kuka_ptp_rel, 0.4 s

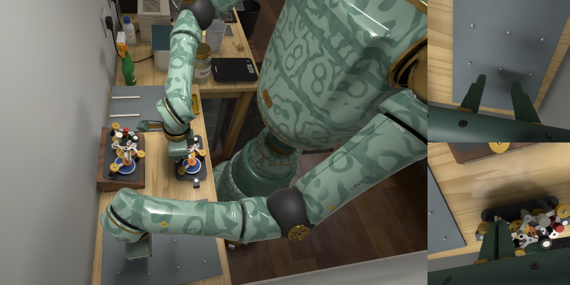R joints 63 1 -94 72 90 -92 -74, 404 46 102, 1 1 -100, -6 -100 -1, 3. L joints 37 16 -23 66 64 -116 48, 516 260 98, 0 0 -100, 8 100 0, 40. Torso joints 461. Base. Camera 449 394 731, -22 -50 -84, -97 23 12

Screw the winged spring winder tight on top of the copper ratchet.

R: PTP_REL {A1 0.71, A2 1.09, A3 -1.08, A4 7.88, A5 0.74, A6 -3.24, A7 -41.32}
R: GRIP(0.0)
L: PTP_REL {A1 0.00, A2 -0.02, A3 -0.03, A4 -0.05, A5 -0.05, A6 0.06, A7 -0.01}
